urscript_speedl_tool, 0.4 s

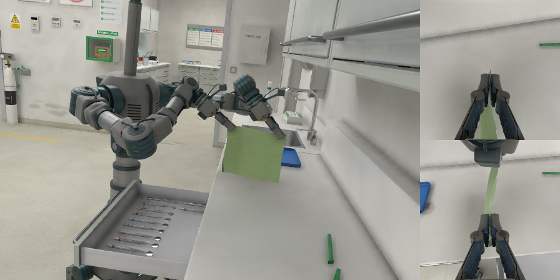R 105 287 1236, 80 58 -15, -18 0 -98, 2. L 278 287 1183, 65 72 -25, -36 0 -93, 2. Base. Camera 609, 2 27 96, 100 -9 0

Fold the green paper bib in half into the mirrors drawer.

speedl(in_tool([0.000, 0.002, -0.001, 0.00, 0.00, 0.00]), a=5) # right
rq_move(248) # right
speedl(in_tool([0.000, 0.003, 0.000, -0.01, 0.00, 0.00]), a=5) # left
rq_move(243) # left
set_base([-0.001, -0.001, 0.002])
